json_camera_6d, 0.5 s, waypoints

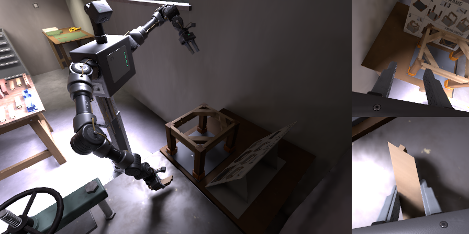R -83 392 1024, 42 58 70, 44 55 -71, 32. L 129 -443 1172, 55 83 10, -66 50 -57, 45. Base. Camera 1801, -4 -78 -63
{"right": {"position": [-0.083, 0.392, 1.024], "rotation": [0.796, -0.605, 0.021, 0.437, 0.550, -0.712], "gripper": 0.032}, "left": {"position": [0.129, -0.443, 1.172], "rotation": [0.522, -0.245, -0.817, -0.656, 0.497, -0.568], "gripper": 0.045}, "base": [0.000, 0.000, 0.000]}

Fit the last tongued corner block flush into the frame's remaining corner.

{"right": {"position": [-0.063, 0.275, 0.982], "rotation": [0.880, -0.287, -0.377, -0.127, 0.624, -0.771], "gripper": 0.000}, "left": {"position": [0.128, -0.443, 1.172], "rotation": [0.522, -0.245, -0.817, -0.656, 0.497, -0.568], "gripper": 0.045}, "base": [0.000, 0.000, 0.000]}
